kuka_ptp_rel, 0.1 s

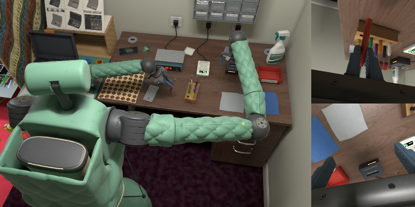R joints 46 71 -37 95 77 -100 28, 724 -649 430, 0 0 -100, 21 98 0, 110. L joints 57 12 -77 100 64 -58 -9, 635 -313 302, 1 -67 -74, 100 1 0, 11. Torso joints 697. Base. Camera -483 -491 1673, 57 15 -81, 19 -98 -5

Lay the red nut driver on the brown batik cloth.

L: PTP_REL {A1 0.99, A2 0.84, A3 -0.50, A4 0.80, A5 0.38, A6 -2.49, A7 0.59}
L: GRIP(0.1)
